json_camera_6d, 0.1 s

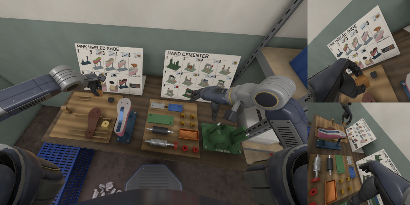R 204 25 515, 0 55 84, -64 -64 42, 96, tips 15 -12 123, 21 106 124, 4 106 125, -13 107 122, -28 104 102. L -290 -62 641, 0 54 84, 13 83 -54, 29, tips 15 -23 125, 24 -64 125, 6 -69 125, -10 -43 56, -22 -42 51. Base. Head 0 57. Camera 697, 0 -54 -84
{"right": {"position": [0.204, 0.025, 0.515], "rotation": [-0.765, 0.541, -0.350, -0.644, -0.640, 0.420], "gripper": 0.096, "thumb": [0.015, -0.012, 0.123], "index": [0.021, 0.106, 0.124], "middle": [0.004, 0.106, 0.125], "ring": [-0.013, 0.107, 0.122], "little": [-0.028, 0.104, 0.102]}, "left": {"position": [-0.290, -0.062, 0.641], "rotation": [0.991, -0.112, 0.074, 0.134, 0.833, -0.537], "gripper": 0.029, "thumb": [0.015, -0.023, 0.125], "index": [0.024, -0.064, 0.125], "middle": [0.006, -0.069, 0.125], "ring": [-0.010, -0.043, 0.056], "little": [-0.022, -0.042, 0.051]}, "base": [0.000, 0.000, 0.000], "head": [0.001, 0.994]}

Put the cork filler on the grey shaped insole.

{"right": {"position": [0.204, 0.025, 0.515], "rotation": [-0.765, 0.541, -0.349, -0.644, -0.640, 0.419], "gripper": 0.096, "thumb": [0.015, -0.012, 0.123], "index": [0.021, 0.106, 0.124], "middle": [0.004, 0.106, 0.125], "ring": [-0.013, 0.107, 0.122], "little": [-0.028, 0.104, 0.102]}, "left": {"position": [-0.235, -0.049, 0.619], "rotation": [0.992, -0.108, 0.070, 0.129, 0.832, -0.539], "gripper": 0.014, "thumb": [0.016, -0.035, 0.122], "index": [0.023, -0.059, 0.124], "middle": [0.006, -0.063, 0.123], "ring": [-0.010, -0.043, 0.055], "little": [-0.021, -0.042, 0.051]}, "base": [0.000, 0.000, 0.000], "head": [0.001, 0.993]}
